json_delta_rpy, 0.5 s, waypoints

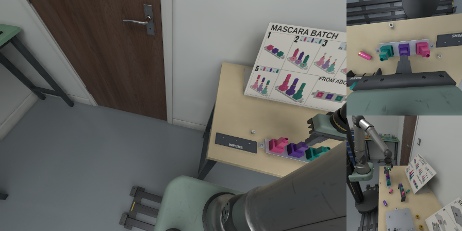R 329 -210 952, 0 0 -100, -1 100 0, 0. Base. Camera -3 170 1458, 51 14 -85, 27 -96 0

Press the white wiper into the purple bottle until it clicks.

{"arm": {"position": {"x": 0.1, "y": 0.0, "z": 0.0}, "rotation": {"roll": -0.2, "pitch": -0.3, "yaw": 0.4}}, "base": {"forward": 0.1, "left": 0.5, "turn_left": 0.0}}
